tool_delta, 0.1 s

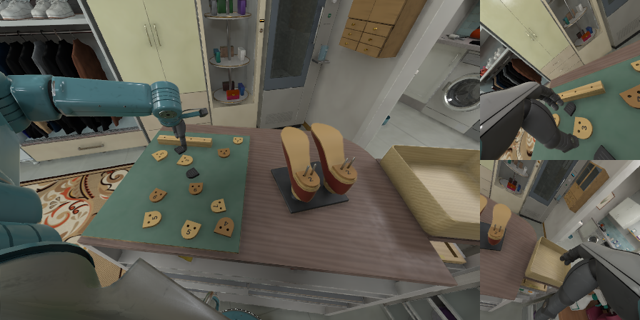R 500 108 71, 0 100 0, 45 0 89, 96, tips 15 -12 123, 21 106 124, 4 106 125. L -208 385 492, 0 100 0, 45 0 -89, 64, tips 15 -7 125, 24 -86 125, 7 -86 125. Base. Head 27 45. Camera 512, 0 70 71, 100 0 0

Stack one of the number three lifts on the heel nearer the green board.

R500500500500500500500 L457461523500500480501t500500500i500500500m500500500 E499500
